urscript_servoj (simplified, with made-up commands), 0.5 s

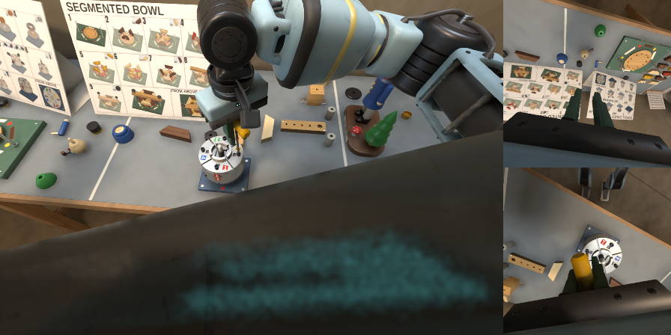R joints 95 24 -78 110 86 -100 67, 392 -61 181, -1 0 -100, -32 95 0, 18. L joints 147 77 -118 122 82 -72 25, 467 380 315, 58 -1 -82, 30 94 19, 21. Torso joints 494. Base. Head -15 60. Camera 109 -17 541, 48 -13 -87, -26 -97 0
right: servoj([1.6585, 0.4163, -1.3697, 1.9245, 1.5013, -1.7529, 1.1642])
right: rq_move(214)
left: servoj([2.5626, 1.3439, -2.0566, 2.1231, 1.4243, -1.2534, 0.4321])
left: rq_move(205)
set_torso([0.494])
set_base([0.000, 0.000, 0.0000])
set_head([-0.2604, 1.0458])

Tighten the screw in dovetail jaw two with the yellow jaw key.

right: servoj([1.6742, 0.4167, -1.3894, 1.9145, 1.5148, -1.7386, 0.0701])
right: rq_move(255)
left: servoj([2.5589, 1.3429, -2.0594, 2.1219, 1.4227, -1.2503, 0.4324])
set_base([0.000, 0.000, 0.0004])
